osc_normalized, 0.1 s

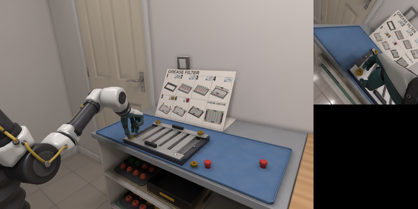R 521 -276 915, 4 -1 -100, 100 -1 4, 33, tips 15 22 124, 24 71 125, 6 71 125, -10 39 64, -21 39 59. Base. Camera -164 -690 1284, 88 37 -30, 36 -93 -7

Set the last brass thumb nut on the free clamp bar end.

[-0.033, -0.119, 0.010, 0.002, 0.004, 0.035, 0.29, 0.000, 0.000, 0.000, 0.000, 0.000, 0.000, 0.000, 0.000, 0.000, 0.000, 0.000, 0.000, 0.000, 0.000, 0.000, 0.000, 0.000, 0.000]
